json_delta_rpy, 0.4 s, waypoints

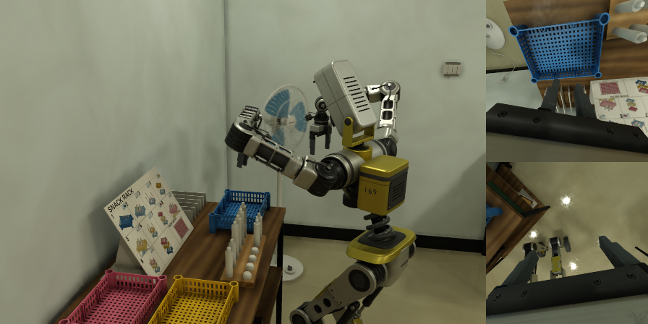R 377 -278 244, 0 0 -100, 0 -100 0, 110. L 469 147 263, 17 6 -98, -19 98 3, 27. Base. Camera -749 1470 867, 64 -70 -32, -74 -67 -1

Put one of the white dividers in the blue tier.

{"left": {"position": {"x": 115.6, "y": 82.6, "z": -79.2}, "rotation": {"roll": 1.9, "pitch": -9.4, "yaw": 9.9}}}
